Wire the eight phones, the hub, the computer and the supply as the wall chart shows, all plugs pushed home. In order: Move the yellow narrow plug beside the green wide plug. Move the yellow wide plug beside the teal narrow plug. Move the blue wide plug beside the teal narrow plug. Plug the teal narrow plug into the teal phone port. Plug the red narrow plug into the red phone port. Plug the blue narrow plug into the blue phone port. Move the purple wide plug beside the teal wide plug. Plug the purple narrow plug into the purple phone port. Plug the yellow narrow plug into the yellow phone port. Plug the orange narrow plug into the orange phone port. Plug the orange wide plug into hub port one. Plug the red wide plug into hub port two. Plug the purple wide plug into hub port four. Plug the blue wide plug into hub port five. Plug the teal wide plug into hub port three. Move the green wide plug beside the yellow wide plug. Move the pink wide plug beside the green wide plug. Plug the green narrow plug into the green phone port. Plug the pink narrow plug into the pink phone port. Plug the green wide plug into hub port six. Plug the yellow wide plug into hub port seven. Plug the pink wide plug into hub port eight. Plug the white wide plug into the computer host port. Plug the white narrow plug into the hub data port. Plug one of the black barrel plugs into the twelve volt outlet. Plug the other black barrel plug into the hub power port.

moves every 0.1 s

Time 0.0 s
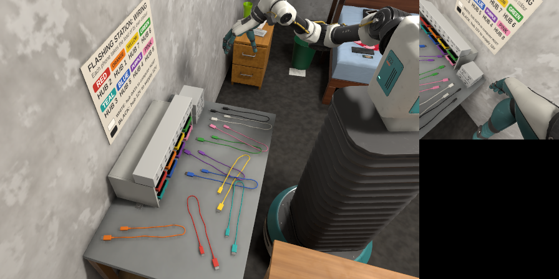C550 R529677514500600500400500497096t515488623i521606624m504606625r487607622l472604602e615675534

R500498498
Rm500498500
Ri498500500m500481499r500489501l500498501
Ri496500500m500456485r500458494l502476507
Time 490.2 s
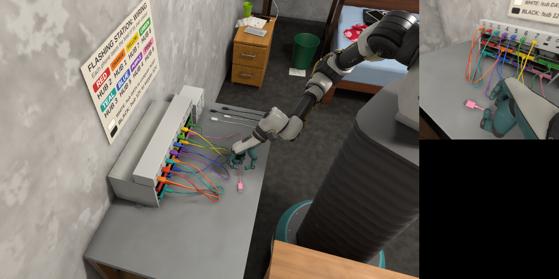C550 R527735407498588453400500505011t518529606i518565607m506543574r490540566l479539560e612677481

hold
hold
hold
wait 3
R499499498
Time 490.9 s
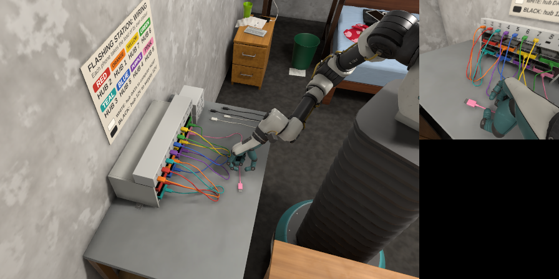C550 R527735407498588453400500504011t518529606i518565607m506543574r490540566l479539560e613677481

hold
hold
hold
R500505493
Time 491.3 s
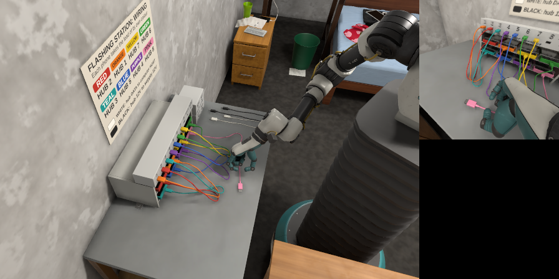C550 R527736406498588453400500504011t518529606i518565607m506543574r490540566l479539560e612677480

R499512486
R498516483501500500500
R498516484
R499515489
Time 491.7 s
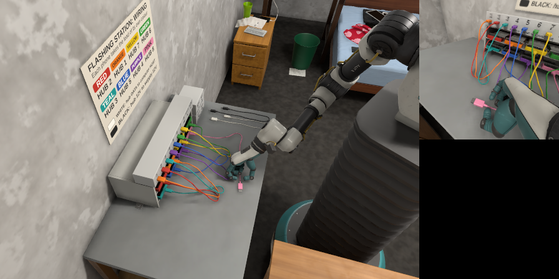C550 R526743400498588453400500504011t518529606i518565607m506543574r490540566l479539560e615684470

R500511494
R501505498
hold
R501501500
Rt499500501
Rt499504501i500496501
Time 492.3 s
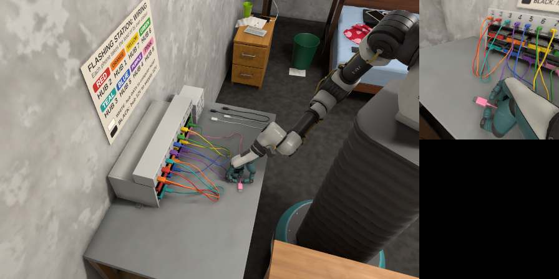C550 R526745400498588453400500504010t518529606i518565607m506543574r490540566l479539560e616686467

R500502500
Rt500504500i501495500
Ri501495500
Rt499502500i500495500
